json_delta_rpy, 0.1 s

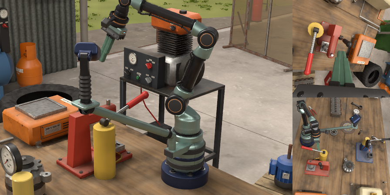R 276 162 430, 34 20 -92, 91 19 37, 0. Camera -1040 1214 924, 67 -65 -36, -69 -72 2

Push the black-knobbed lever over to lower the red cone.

{"arm": {"position": {"x": 10.9, "y": 8.1, "z": -11.0}, "rotation": {"roll": 0.5, "pitch": -3.4, "yaw": 2.1}}}
